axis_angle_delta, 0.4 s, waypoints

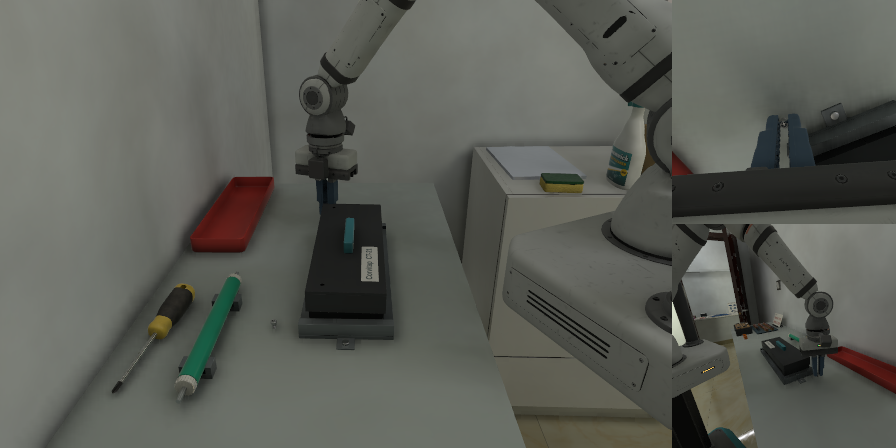R 505 336 36, -1 0 -100, -73 -68 0, 8. Base. Camera -323 661 422, 84 -35 -43, -39 -92 -2

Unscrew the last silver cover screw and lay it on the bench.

position: 0.0 0.0 -0.9; rotation: 0.25 -0.96 -0.12 0.1; gripper: 0.0
base: 0.1 0.0 0.0
